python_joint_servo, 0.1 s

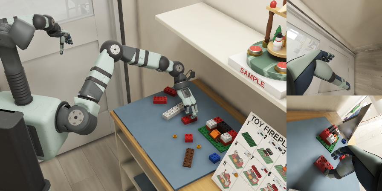R joints 128 6 -51 88 4 -55 93, 369 -577 60, -1 -1 -100, -75 -66 2, 42, tips 12 12 104, 20 67 106, 6 66 105, -8 33 55. L joints 155 10 53 93 57 -26 -8, 516 59 234, 0 0 -100, -100 0 0, 81, tips 13 10 103, 18 -89 104, 3 -89 105, -11 -90 102. Torso joints 648. Base. Camera -806 -761 1063, 75 25 -61, 28 -96 -5
right.servo_j([2.240, 0.101, -0.897, 1.538, 0.078, -0.966, 1.626])
right.gripper.move(0.042)
right.move_thumb(0.012, 0.012, 0.104)
right.move_index(0.020, 0.067, 0.106)
right.move_middle(0.006, 0.066, 0.105)
right.move_ring(-0.008, 0.033, 0.055)
left.servo_j([2.707, 0.172, 0.923, 1.631, 0.989, -0.449, -0.139])
left.gripper.move(0.081)
left.move_thumb(0.013, 0.010, 0.103)
left.move_index(0.018, -0.089, 0.104)
left.move_middle(0.003, -0.089, 0.105)
left.move_ring(-0.011, -0.090, 0.102)
torso.move(0.648)
base.move(0.000, 0.000, 0.000)

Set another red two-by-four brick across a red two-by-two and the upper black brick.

right.servo_j([2.209, 0.120, -0.864, 1.536, 0.087, -0.937, 1.654])
right.move_thumb(0.013, 0.012, 0.105)
